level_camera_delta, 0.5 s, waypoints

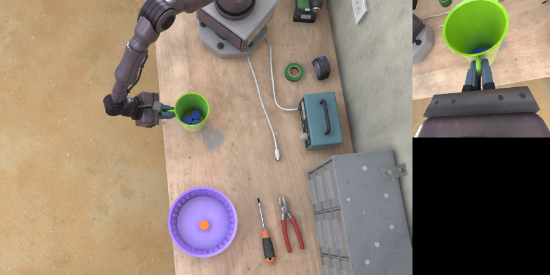R -121 1307 363, 82 58 3, 4 0 -100, 7. Camera 1447, -1 98 21, 100 1 0

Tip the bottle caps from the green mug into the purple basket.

R490410440498504538493
